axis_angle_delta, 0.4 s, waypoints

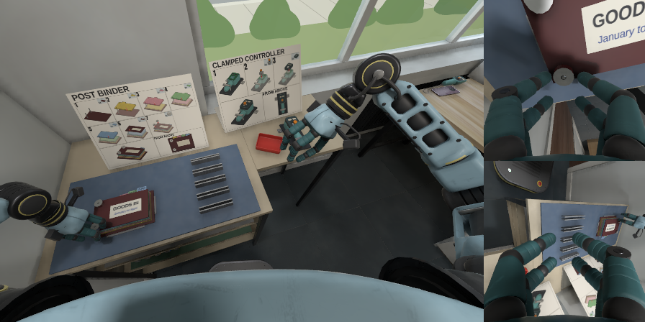R 390 -145 275, -19 54 -82, -27 78 57, 19, tips 19 -18 131, 19 18 131, -19 18 131, -19 -18 131. L 263 452 69, -8 0 -100, -2 -100 0, 31, tips 19 24 131, 19 -24 131, -19 -23 131, -19 23 131. Base. Camera 123 -2 651, 55 -3 -84, -5 -100 0

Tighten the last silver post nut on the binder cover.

right position: 0.0 0.0 0.0; gripper: 1.9; index: 0.0 0.0 0.0; middle: 0.0 0.0 0.0; ring: 0.0 0.0 0.0
left position: 0.5 -1.4 -0.2; rotation: 0.00 0.00 1.00 51.4; gripper: 3.2; thumb: 0.0 0.0 0.0; index: 0.0 -0.1 0.0; middle: 0.0 0.1 0.0; ring: 0.0 -0.1 0.0
base: 0.0 0.0 -0.1
